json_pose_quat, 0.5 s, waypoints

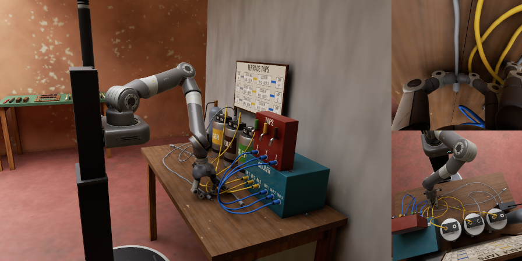R 415 -162 4, 11 -13 -98, 99 3 11, 0, tips 0 -12 157, 30 107 170, 0 9 159, -30 106 170. Base. Camera -150 -1258 696, 40 87 -28, 91 -41 2
{"arm": {"position": [0.415, -0.162, 0.004], "rotation": [0.088, 0.697, 0.711, -0.009], "gripper": 0.000, "thumb": [0.000, -0.012, 0.157], "index": [0.030, 0.107, 0.170], "middle": [0.000, 0.009, 0.159], "ring": [-0.030, 0.106, 0.170]}, "base": [0.000, 0.000, 0.000]}

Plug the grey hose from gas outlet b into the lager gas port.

{"arm": {"position": [0.414, -0.162, 0.032], "rotation": [0.087, 0.697, 0.712, -0.010], "thumb": [0.000, 0.004, 0.147], "index": [0.030, 0.097, 0.175], "middle": [0.000, -0.017, 0.142], "ring": [-0.030, 0.096, 0.176]}, "base": [0.000, 0.000, -0.001]}
